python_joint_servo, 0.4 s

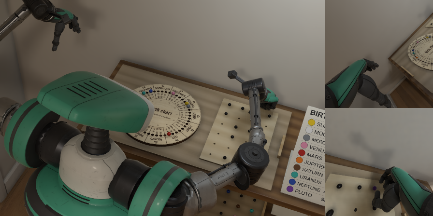R joints 91 28 -79 56 54 -62 47, 743 -211 35, 0 1 -100, 97 -23 -1, 13, tips 18 27 106, 17 67 108, 6 43 74, -10 40 66, -21 39 60. L joints 100 93 -53 116 91 -88 23, 431 397 286, 0 1 -100, -100 0 0, 96, tips 15 12 123, 21 -106 124, 4 -106 125, -13 -107 122, -28 -104 102. Torso joints 190. Base. Camera -614 -561 1414, 61 33 -72, 53 -85 5
right.servo_j([1.581, 0.480, -1.385, 0.973, 0.936, -1.084, 0.827])
right.gripper.move(0.013)
right.move_thumb(0.018, 0.027, 0.106)
right.move_index(0.017, 0.067, 0.108)
right.move_middle(0.006, 0.043, 0.074)
right.move_ring(-0.010, 0.040, 0.066)
right.move_little(-0.021, 0.039, 0.060)
left.servo_j([1.750, 1.631, -0.929, 2.027, 1.592, -1.541, 0.403])
left.gripper.move(0.096)
left.move_thumb(0.015, 0.012, 0.123)
left.move_index(0.021, -0.106, 0.124)
left.move_middle(0.004, -0.106, 0.125)
left.move_ring(-0.013, -0.107, 0.122)
left.move_little(-0.028, -0.104, 0.102)
torso.move(0.190)
base.move(0.000, 0.000, 0.000)

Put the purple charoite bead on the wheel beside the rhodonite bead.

right.servo_j([1.572, 0.471, -1.388, 0.963, 0.929, -1.074, 0.832])
right.move_thumb(0.017, 0.028, 0.107)
right.move_middle(0.006, 0.044, 0.074)
right.move_little(-0.021, 0.040, 0.060)
